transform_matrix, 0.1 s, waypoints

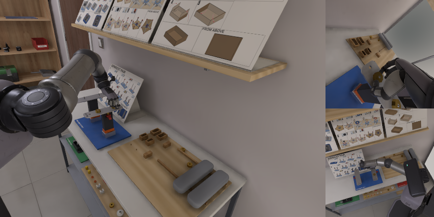R 555 -137 170, 0 0 -100, -58 -82 0, 11, tips 13 23 91, 15 55 91, 6 37 53, -9 35 47. Base. Camera -292 -486 655, 88 9 -47, 13 -99 5
matrix: 0.816 -0.578 0.000 0.555 -0.578 -0.816 0.000 -0.137 -0.001 0.000 -1.000 0.170; gripper: 0.011; thumb: 0.013 0.023 0.091; index: 0.015 0.055 0.091; middle: 0.006 0.037 0.053; ring: -0.009 0.035 0.047
base: 0.000 0.000 0.000

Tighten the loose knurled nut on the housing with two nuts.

matrix: 0.836 -0.549 -0.001 0.555 -0.549 -0.836 0.001 -0.135 -0.002 0.000 -1.000 0.170; gripper: 0.000; thumb: 0.014 0.027 0.089; index: 0.015 0.051 0.090; middle: 0.006 0.038 0.053; ring: -0.009 0.036 0.047
